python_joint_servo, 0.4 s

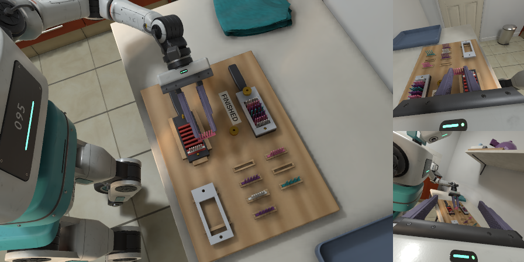R joints -12 45 55 117 -38 94 -60, 290 -302 332, 26 96 -7, 93 -24 27, 128. L joints 33 48 -39 114 -93 56 -34, 460 62 100, 24 -79 -56, -96 -28 -1, 33. Torso joints 326. Camera 486 -292 849, -6 43 -90, 99 -7 -10
right.servo_j([-0.209, 0.782, 0.968, 2.039, -0.667, 1.639, -1.048])
right.gripper.move(0.128)
left.servo_j([0.581, 0.840, -0.683, 1.990, -1.619, 0.973, -0.591])
left.gripper.move(0.033)
torso.move(0.326)

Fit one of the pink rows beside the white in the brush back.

right.servo_j([-0.210, 0.782, 0.968, 2.040, -0.667, 1.639, -1.048])
left.servo_j([0.465, 0.886, -0.696, 2.080, -1.675, 0.893, -0.584])
left.gripper.move(0.029)
